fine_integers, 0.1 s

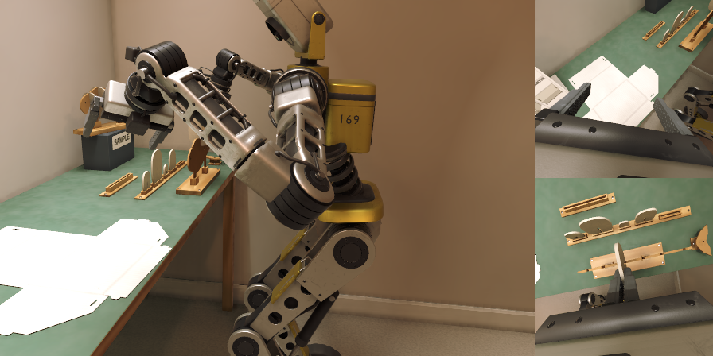R 369 -262 205, 35 0 -94, 0 -100 0, 4. L 363 369 276, 57 -50 -65, -79 -55 -27, 110. Base. Camera -3 1155 443, 11 -95 -28, -99 -13 4
36891,-26167,20543,-30920,-43,-5528,401,36312,36861,27610,23420,-14002,12275,11000,0,0,0

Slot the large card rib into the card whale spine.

36890,-26220,17400,-30912,-49,-5536,21,36315,36853,27611,23421,-14003,12274,11000,0,-1,-2
